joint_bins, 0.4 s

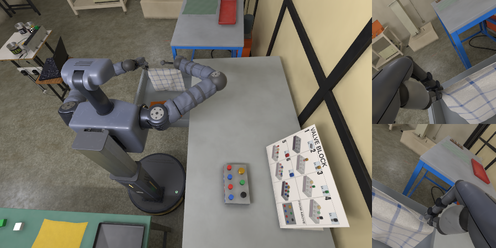R joints 102 55 -111 108 45 -44 77, 620 -212 995, 23 15 -96, 97 4 24, 0, tips 12 41 124, 23 43 123, 8 50 127, -10 43 56, -22 42 51. L joints 73 25 -76 104 28 -81 80, 610 18 994, 25 -13 -96, -97 -5 -24, 0, tips 16 -42 124, 23 -50 126, 8 -48 125, -10 -43 56, -22 -42 51. Torso joints 690. Base. Camera -394 -473 1919, 51 14 -85, 11 -99 -10

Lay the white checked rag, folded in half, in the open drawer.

114 144 118 157 112 121 143 0 128 128 128 128 128 128 128 128 128 128 128 128 128 128 128 108 133 117 154 124 115 148 0 128 128 128 128 128 128 128 128 128 128 128 128 128 128 128 128 128 128 128
